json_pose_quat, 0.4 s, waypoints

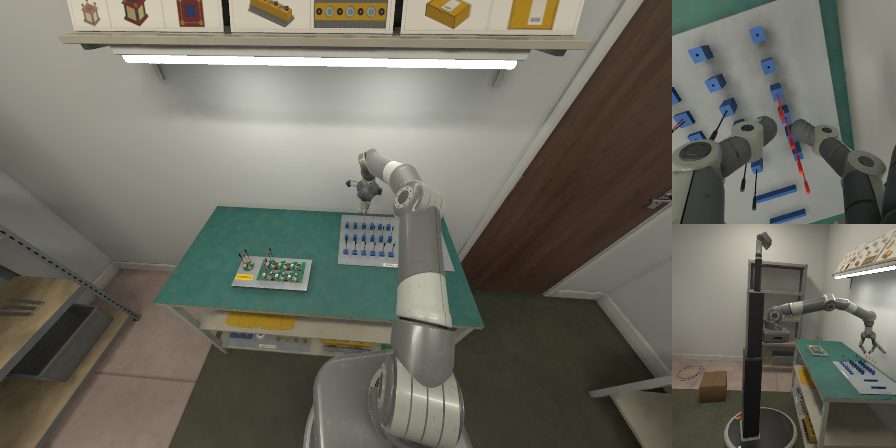R 824 -102 154, 10 -6 -99, 85 -51 11, 13, tips 0 -19 176, 30 117 164, 0 17 178, -30 121 160. Base. Head -7 46. Camera 20 147 896, 69 -9 -72, -12 -99 0
{"arm": {"position": [0.824, -0.102, 0.154], "rotation": [0.048, 0.869, 0.492, 0.028], "gripper": 0.013, "thumb": [0.000, -0.019, 0.176], "index": [0.030, 0.117, 0.164], "middle": [0.000, 0.017, 0.178], "ring": [-0.030, 0.121, 0.160]}, "base": [0.000, 0.000, 0.000], "head": [-0.123, 0.799]}

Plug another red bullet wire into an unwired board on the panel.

{"arm": {"position": [0.825, -0.103, 0.130], "rotation": [0.055, 0.867, 0.495, 0.029], "thumb": [0.000, -0.019, 0.175], "index": [0.030, 0.122, 0.159], "ring": [-0.030, 0.125, 0.156]}}
